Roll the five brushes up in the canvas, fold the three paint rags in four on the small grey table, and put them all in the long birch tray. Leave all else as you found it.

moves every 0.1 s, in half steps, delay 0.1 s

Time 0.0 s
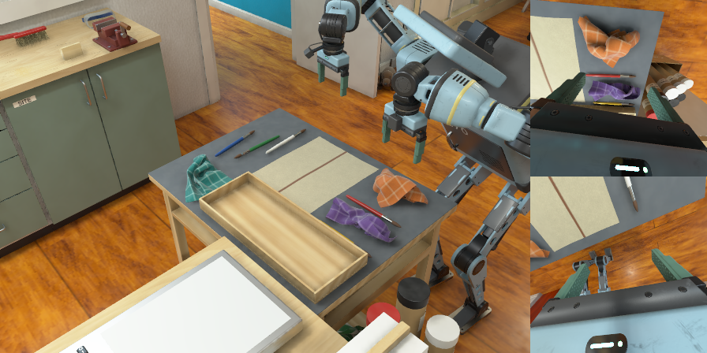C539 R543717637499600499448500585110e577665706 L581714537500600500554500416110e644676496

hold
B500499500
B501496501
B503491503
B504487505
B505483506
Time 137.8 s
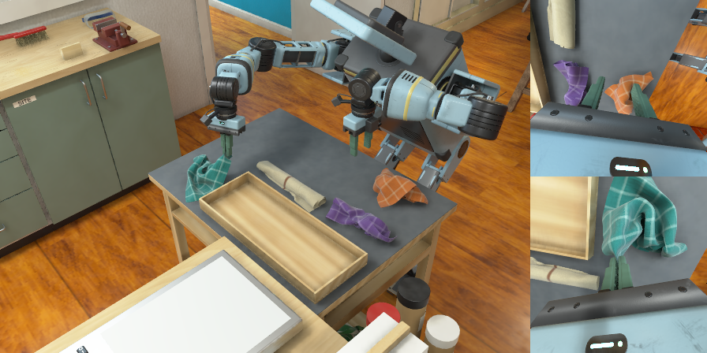C539 R456740583494598483409502542003e484697664 L557729561499600501575500566049e625682526

R509444531494472501500 L487496515508500508500
R509444531494472502500e496474541 L483496516510500509500
R509446531494472502500 L480496520513500510500
R511444530494472501500 L480496520513500510500
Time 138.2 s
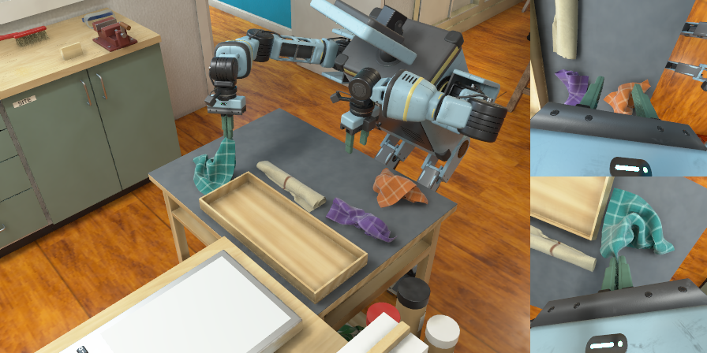C539 R458728590497597477403502522003e482692673 L554728564493599508575500566051e625683525

R512444532494472501500 L478496520514500511500
R513444529494472501500 L475494524515500513500
R515446529494472502500 L475494524515500513500
R516450526494474502500 L475494524515500513500
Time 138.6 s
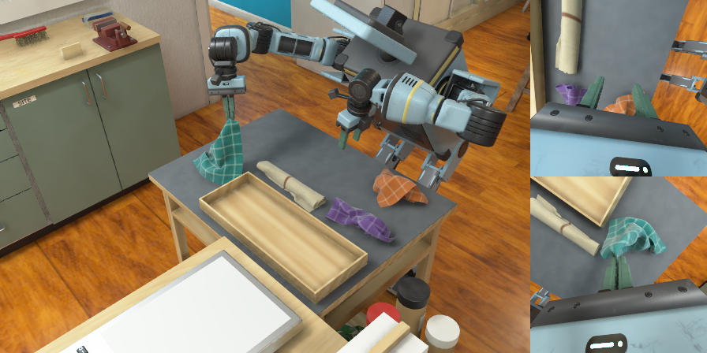C539 R461716596502596472400502501003e481689681 L549727569484597518575500566051e625685524

R519452524494476501500 L474494525516500513500
R523456523493478499500e503486527 L473494527517500514500
R527458523490480498500 L473492527517500514500
R532458523489480496500 L474492526517500514500
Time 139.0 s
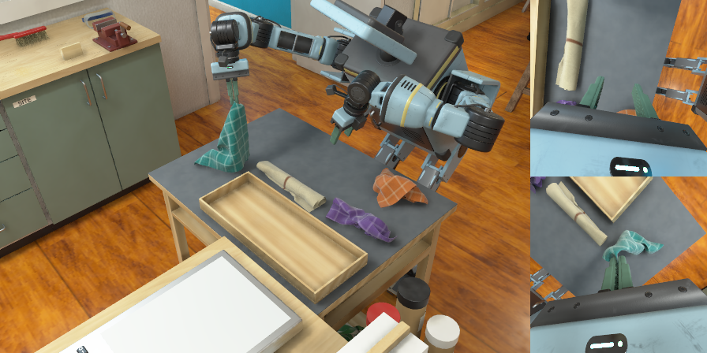C539 R466705603507594467402501481003e481686688 L542725575473591531575500566051e623689523

R535458524491478495500 L473492527517500514500e497512497
R536458523491478495500 L473492527517500514500e497512497
R537458525489480496500 L473492527517500514500e497512497
R535460526489480496500 L474490526517500514500e495514498
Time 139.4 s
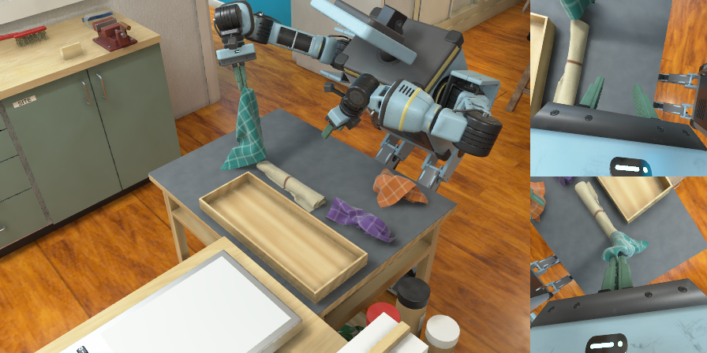C539 R473697607515592463405502467003e481685692 L537724580465584541575500566051e623691522

R536460528491480495500 L474492526517500514500e494520496
R538458527491480495500 L474492525516500513500
R537460525491480495500 L475490522516500513500
R535462526491480495500 L476492521515500513500
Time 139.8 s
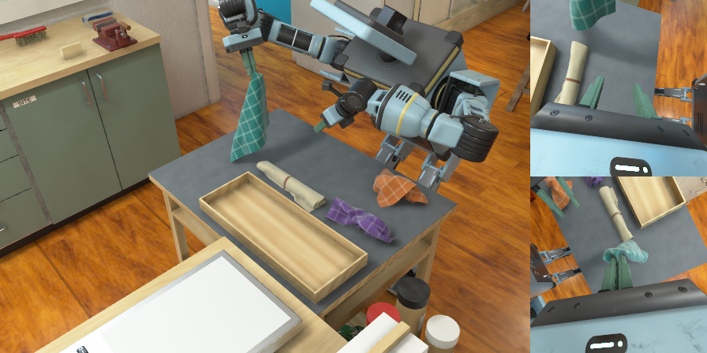C539 R481688613523588459411502454003e482685697 L531722585457575550575500566051e621695522

R534464527491482495500e504494518 L478494520514500511500
R533466525491484495500e504492518 L480492520514500511500
R529470522492484497500 L482492519513500510500
R526474519494486496500 L485494515510500509500
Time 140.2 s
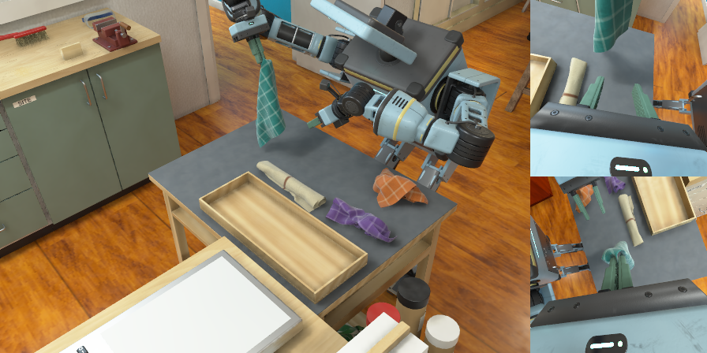C539 R488680620533584457419501441003e482683701 L526720590450564558576500565051e619699521

R522476516495488498500 L486496513510498509500
R520478515495490498500 L488496512508500508500
R516482513497492497500 L490496511507500506500
R509490507497494499500
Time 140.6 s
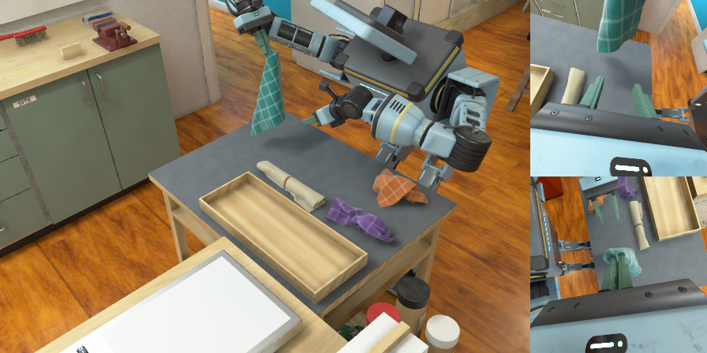C539 R492675623537582457424500435003e483683702 L523719592447558561576500566051e618702521

R503498501
R500502500500500500500
hold
R500500500
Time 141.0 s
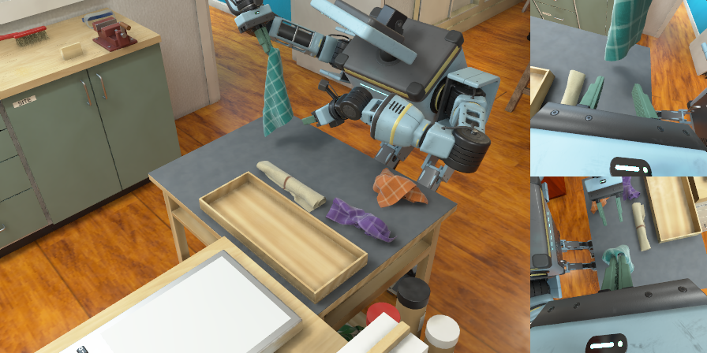C539 R493675623538582457425500434003e483683703 L523719593446557562575500566051e617702521

hold
hold
hold
hold
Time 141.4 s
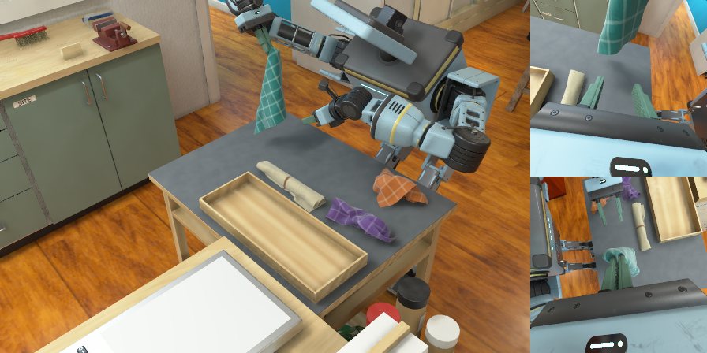C539 R493675623538582457425500434003e483683703 L523719593446557562575500566051e617702521

hold
hold
hold
hold
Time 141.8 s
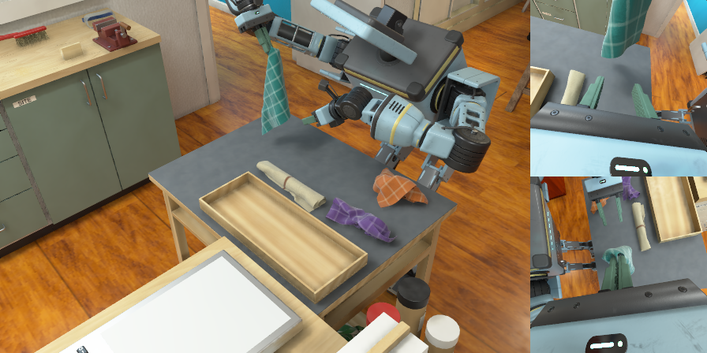C539 R493675623538582457425500434003e483683703 L523719593446557562575500566051e617702521

hold
hold
hold
hold
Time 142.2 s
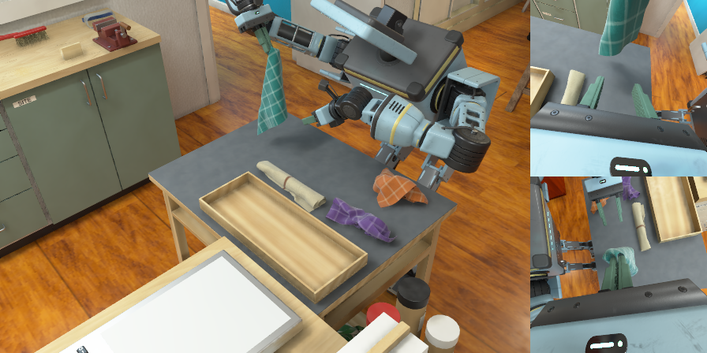C539 R493675623538582457425500434003e483683703 L523719593446557562575500566051e617702521

hold
hold
hold
hold
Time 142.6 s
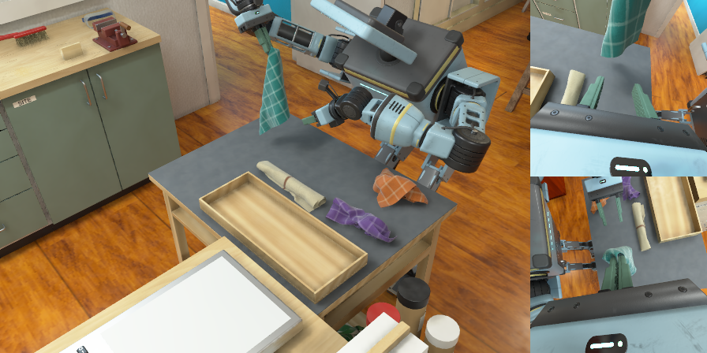C539 R493675623538582457425500434003e483683703 L523719593446557562575500566051e617702521

hold
hold
hold
hold
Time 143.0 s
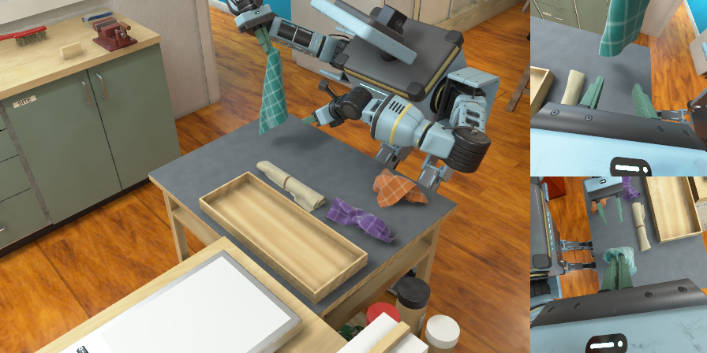C539 R493675623538582457425500434003e483683703 L523719593446557562575500566051e617702521

hold
hold
hold
hold
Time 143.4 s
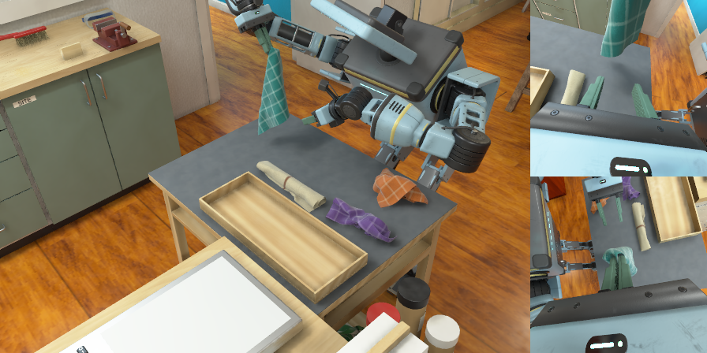C539 R493675623538582457425500434003e483683703 L523719593446557562575500566051e617702521

hold
hold
hold
hold
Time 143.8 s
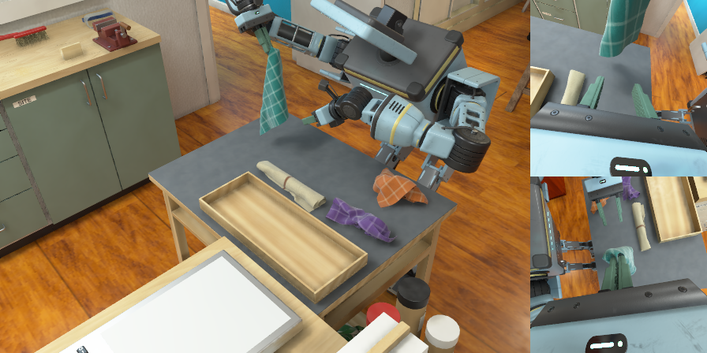C539 R493675623538582457425500434003e483683703 L523719593446557562575500566051e617702521

hold
hold
hold
hold
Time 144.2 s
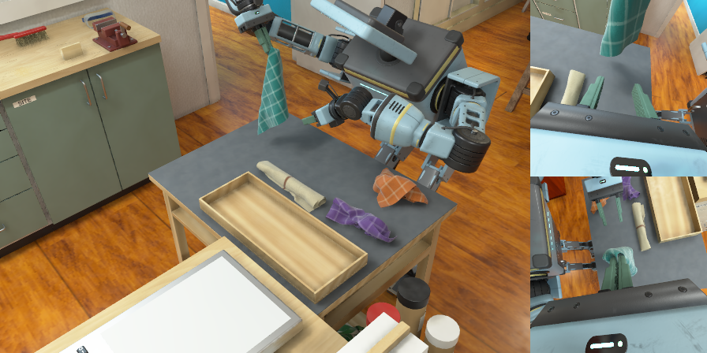C539 R493675623538582457425500434003e483683703 L523719593446557562575500566051e617702521

hold
hold
hold
hold
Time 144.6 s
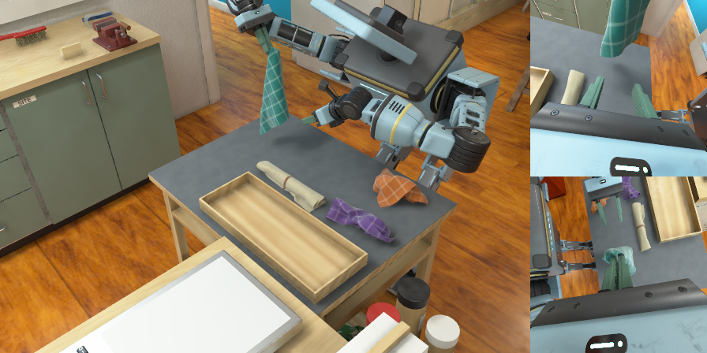C539 R493675623538582457425500434003e483683703 L523719593446557562575500566051e617702521

hold
hold
hold
hold
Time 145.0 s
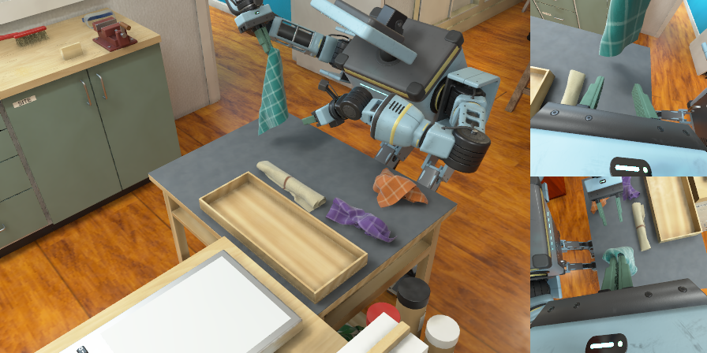C539 R493675623538582457425500434003e483683703 L523719593446557562575500566051e617702521

hold
hold
hold
hold
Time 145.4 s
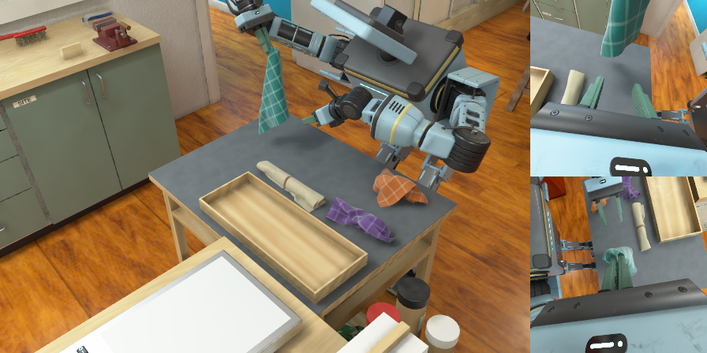C539 R493675623538582457425500434003e483683703 L523719593446557562575500566051e617702521

hold
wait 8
R500500496500506500500 L500498500501496502497
R501500493500510500500 L500498500501492502500
R503500492500514500500 L502500499501490502500
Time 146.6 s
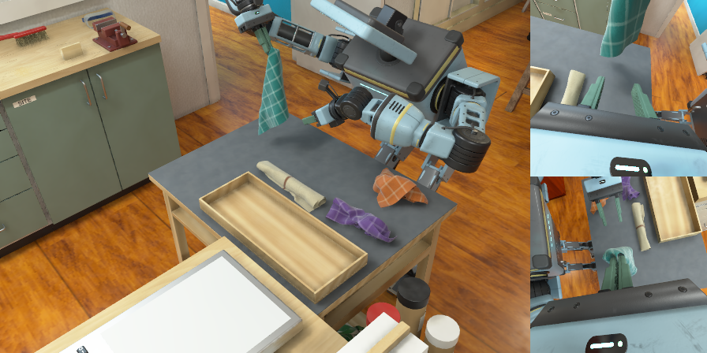C539 R493675623537582456424500435003e483683703 L523719593445557561575500567048e618702521

R502500490500516500500 L501500497501488502500
R503500488500520500500 L501500497502486504500
R503500486500522500500 L503500497502484506500
R504500485500524500500 L504500498504482505497
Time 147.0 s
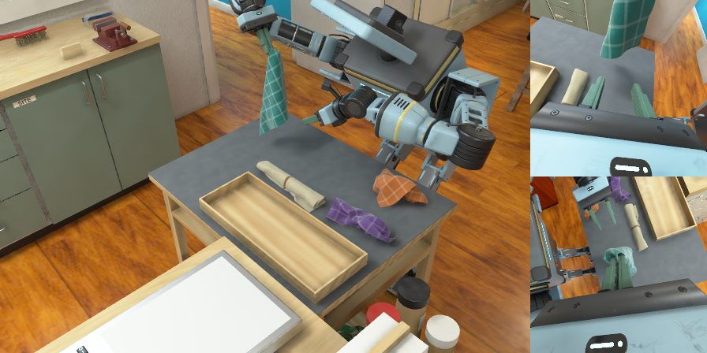C539 R494675621532582452416500445003e483683704 L523718592439555557568501573048e621700521

R504500485500526500500 L504498498503482503500
R504500485500528500500e500502500 L503500497502480504500
R504502483500528500500e498504494 L502498495502478504496e518468505
R505502481500530500500e499500494 L503498497502478506500
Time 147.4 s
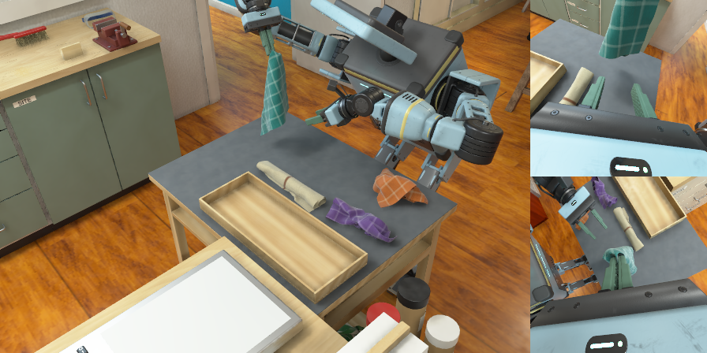C539 R495675618522582447407500462003e483682704 L524718592430552548557501582048e624696521

R505500482500532500500e501494493 L505498496502480506500
R505500482500532500500e501494493 L505500496504480505500
R505500481500532500500e502494488 L502500495503478503500
R505502481500534500500e503490488 L502500495503478503500
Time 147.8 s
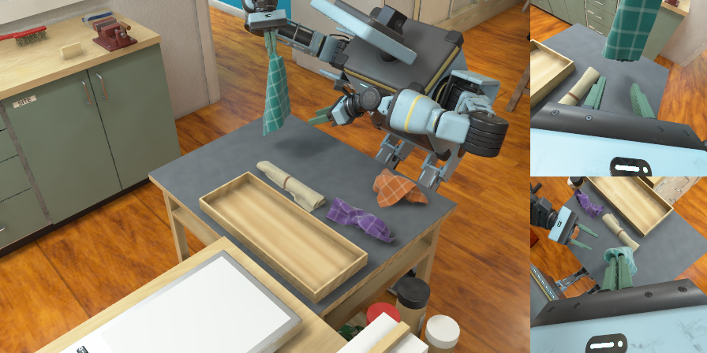C539 R496675614509582443401500485003e484681703 L525718591421548538544501590044e627692521

R505502482500534500500e504488485 L503498497502480506497
R505500482500534500500e504488483 L503498497502480506500
R504500483500534500500e503490477 L503498497502482504500
R504502483501534502500 L501500497503484503500
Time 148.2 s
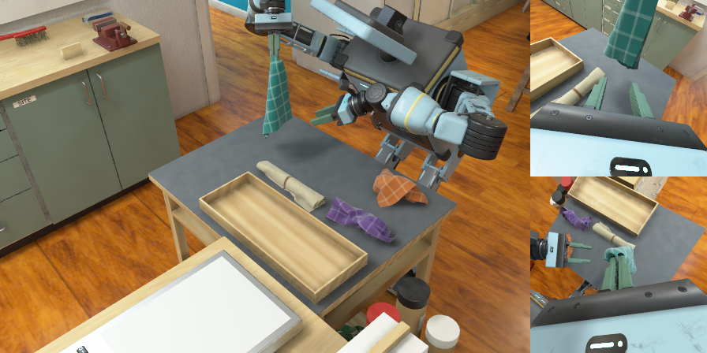C539 R497675610494582443401501510003e484679700 L525718590414545526529501596041e626693521

R504502483501534502500 L501500497503484503500
R506500484500532500500 L497498497502486504500
R505500487500532500500 L493498499500490504497
R505500487500532500500 L490500498499492503500
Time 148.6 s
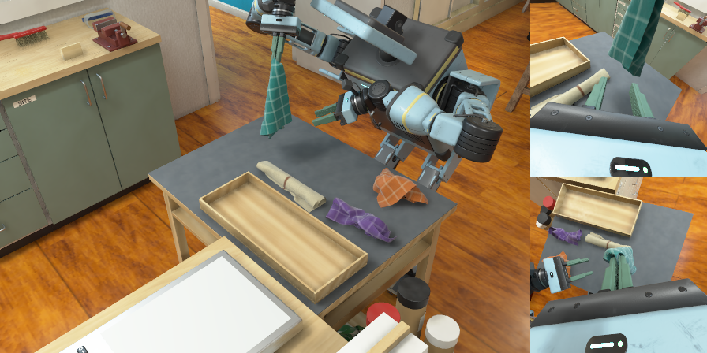C539 R498676606480582446406500535003e486675695 L525717590411542517518500598041e623695521

R504502485500530500500 L488500498501490502500
R503500488500528500500 L487498499502490504500
R504500489500526500500 L487500499499492503500
R504500489500524500500 L487500499499492503500e482494508
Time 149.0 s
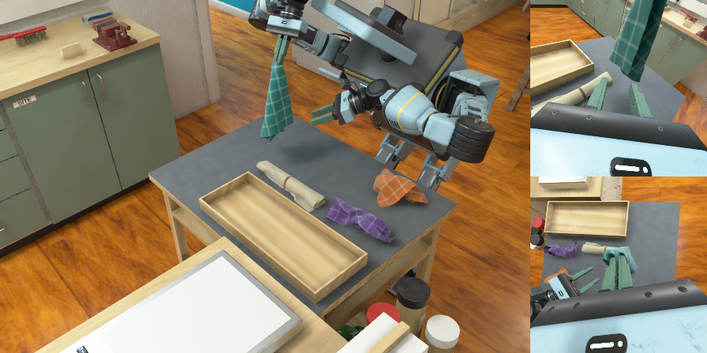C539 R499676603467582453418500558003e490670689 L522717589409539510510500599038e618696522

R504502489500522500500 L487500499501492502500
R504500489500520500500e515480485 L487500499501492502500
R503500492500518500500 L488500498501494502497
R504500494500514500500 L491500500501494502500
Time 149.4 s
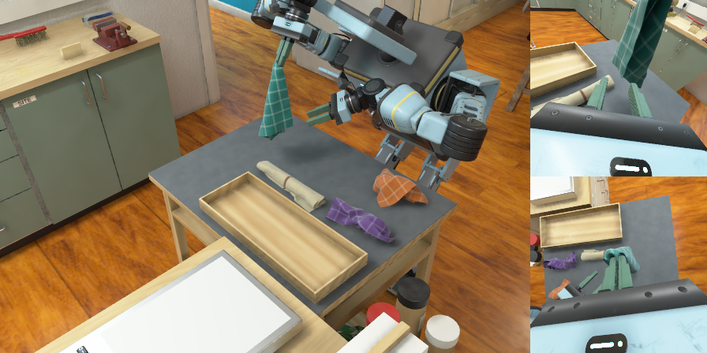C539 R500676601460582459429500570003e493666685 L519717589408538504505500600038e614695524

R502502495500512500500 L492500501
hold
R500500500500502500500
hold
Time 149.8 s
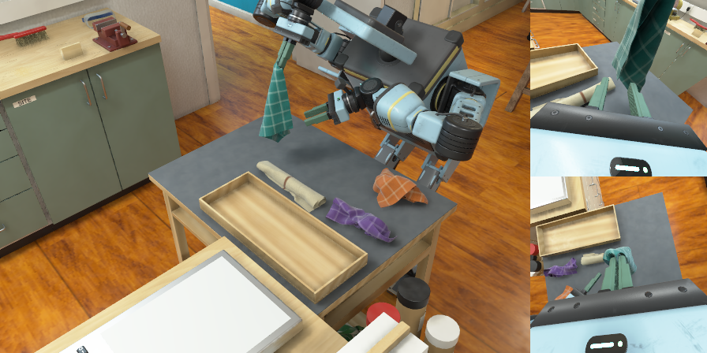C539 R500676600457582462434500575003e494665683 L518717589407538502502499600035e612695524

hold
hold
hold
hold
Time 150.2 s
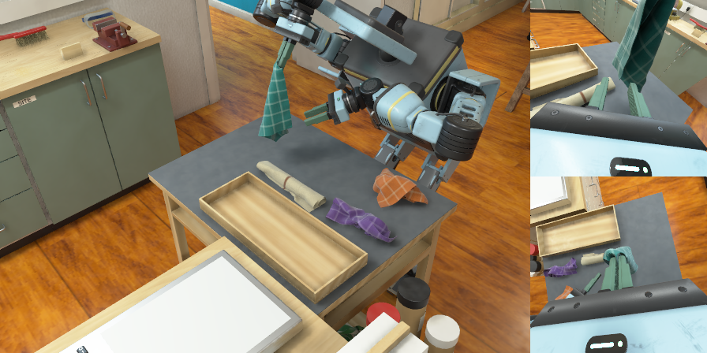C539 R500676600457582462434500575003e494665684 L518717589407538503503499600035e612695524

hold
hold
hold
hold
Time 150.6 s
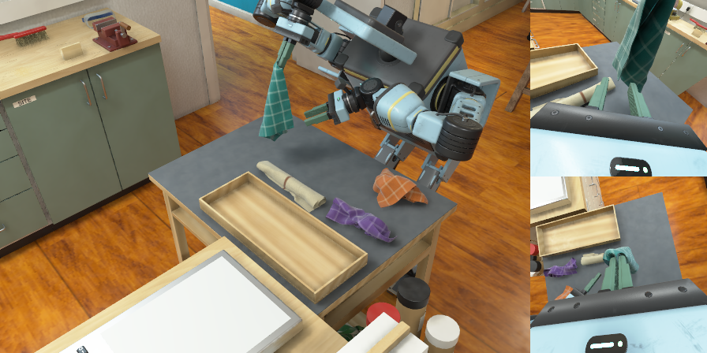C539 R500676600457582462434500575003e494665684 L518717589407538503503499600035e612695524

hold
hold
hold
hold
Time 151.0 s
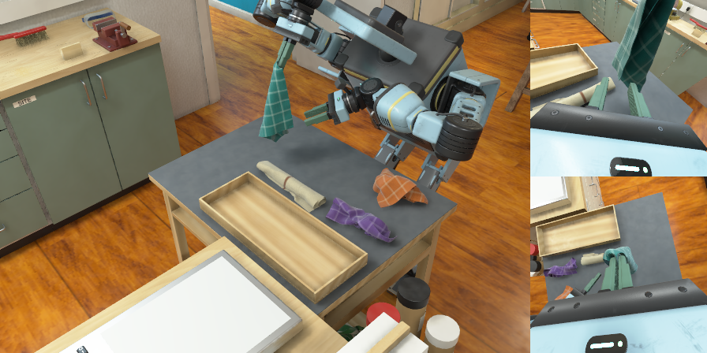C539 R500676600457582462434500575003e494665684 L518717589407538503503499600035e613695524

hold
hold
hold
L489504500
L477506501500498500497
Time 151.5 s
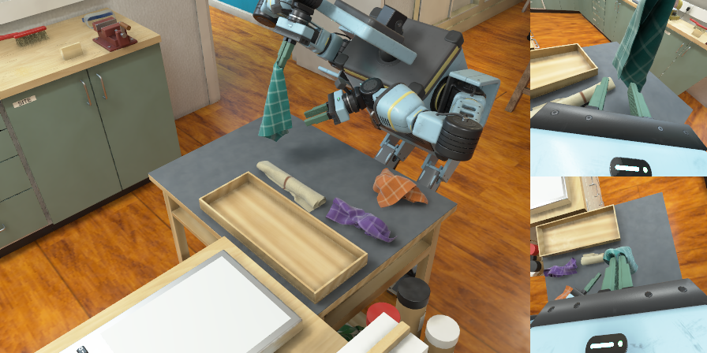C539 R500676600457582462434500575003e494665684 L518717589407538503503499600035e613695524

L467510504
L463512505
L463512505
L465510504498502501497e478504510
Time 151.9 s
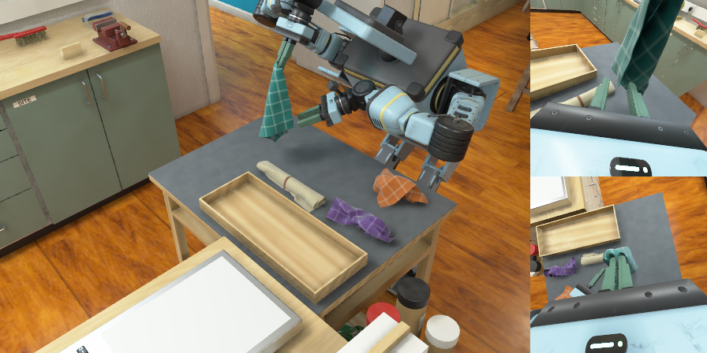C539 R500676600457582462434500575003e494665684 L511719590407538502502499600032e606698527

L473508503e484498509
L480506500500500500500
L483506501
L485506500500500500497
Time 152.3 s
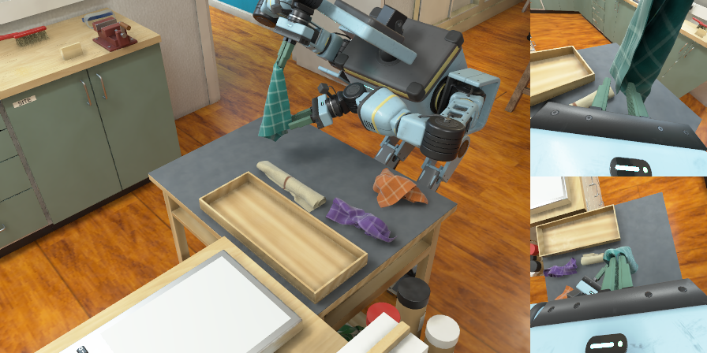C539 R500676600457582462434500575003e494665684 L506721590407538502502500600029e603698528

L487506501
L491504500
L496502500
hold
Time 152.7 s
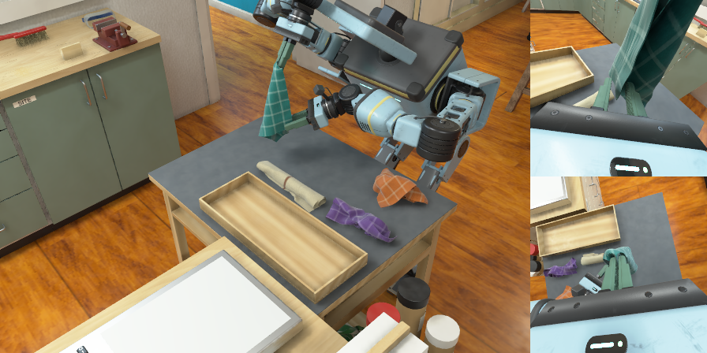C539 R500676600457582462434500575003e494665684 L503722590407538502502500600026e601699529

hold
L500500500500500500497
hold
L500500500500500500497
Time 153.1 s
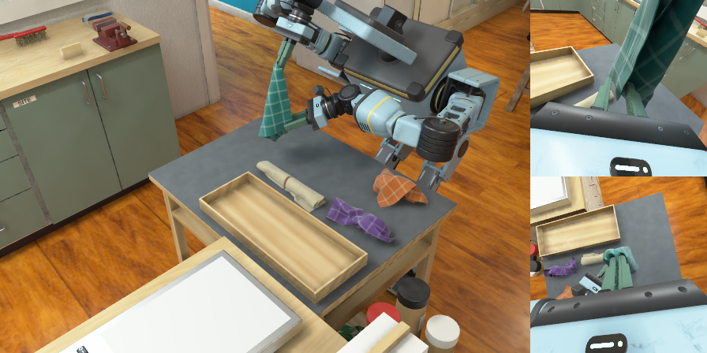C539 R500676600457582462434500575003e494665684 L503722590407538502502500600023e601699529

hold
L500500500500500500497
hold
L500500500500500500497
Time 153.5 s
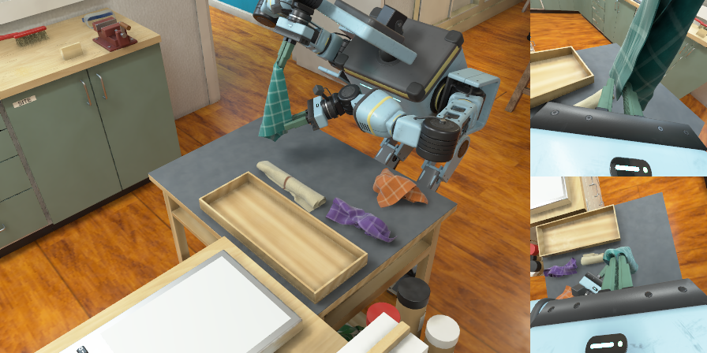C539 R500676600457582462434500575003e494665684 L503722590407538502502500600017e601699529

hold
L500500500500500500497
hold
L500500500500500500497
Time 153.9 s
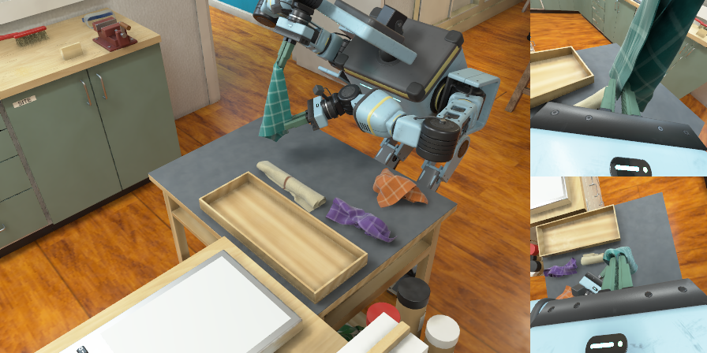C539 R500676600457582462434500575003e494665684 L502722590407538502502500600011e601699529

hold
L500500500500500500497
hold
hold
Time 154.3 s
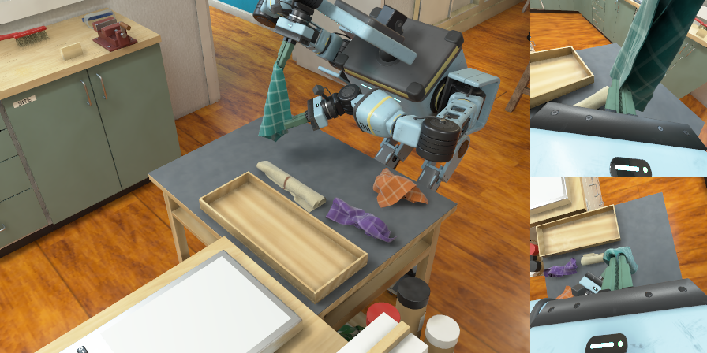C539 R500676600457582462434500575003e494665684 L502722590407538502502500600002e601699529

hold
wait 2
R498500505502496499500 L503498501499502498500
R494500511503490501500 L504494500499506494500
R492500517504484498500 L507490501498508490500
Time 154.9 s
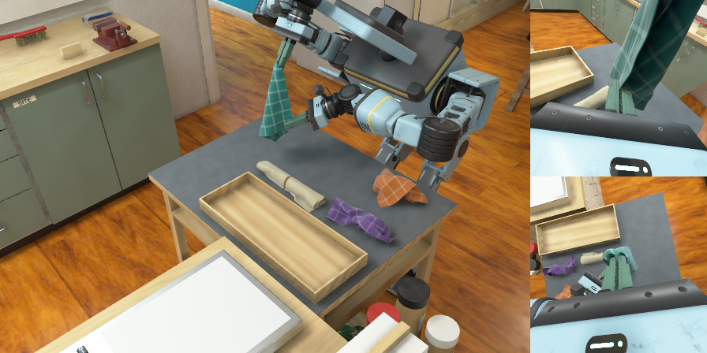C539 R500676601458582462432500574003e493665684 L503722590408539503504500600002e601699529

R491500519506480498500 L507488501495510489500
R488500523506476498500 L509486500494512487500
R489502524506476499500 L511486500496514486500
R489502524506476499500 L511486500496514486500e519464503
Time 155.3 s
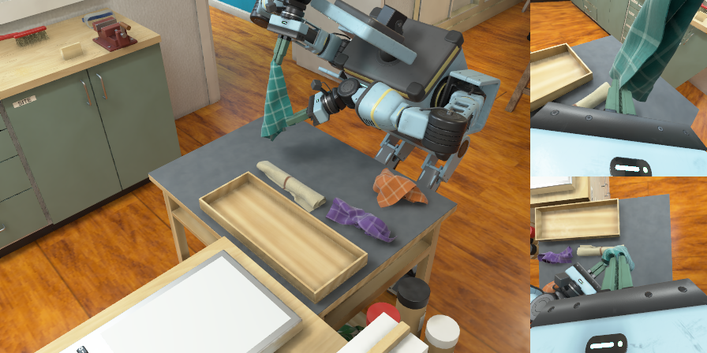C539 R498676605465584459421498562003e490669688 L505719590412547509512503599002e604693529

R490500522506476498500 L509486500496512486500e516462506
R490500522506478498500 L508486503497512488500
R492504521506480498500 L508488503497512488500
R493506518504480498500 L508488503495510489500
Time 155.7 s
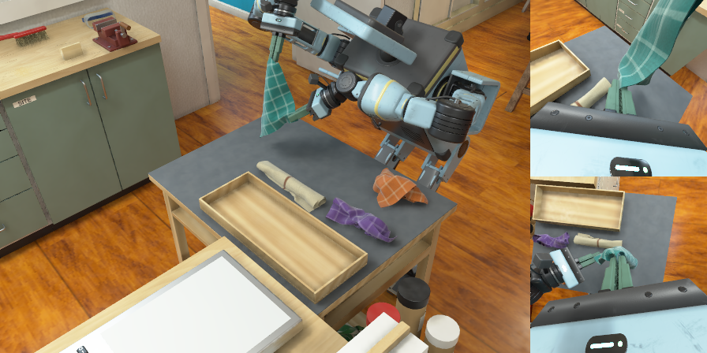C539 R495677611475587457411497545003e487673694 L507716591419556517523503597002e608685530

R493506518504480498500 L508488503495510489500
R494506520506480499500 L509488505497512488500
R494508520506480499500 L509488505497512488500e504484505
R493508518506478498500 L509488505495512489500
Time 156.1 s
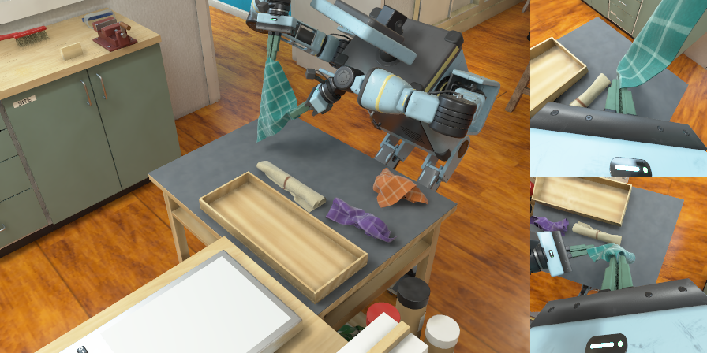C539 R494678614481588457406496533003e486676697 L508714592425563521530503595002e609683531

R494508520504480498500 L509490505495510489500
R494510520504480498500 L509492505497510488500
R495512519506480498500e496510517 L509490507497512488500
R495512519506480498500 L508490508497512488500
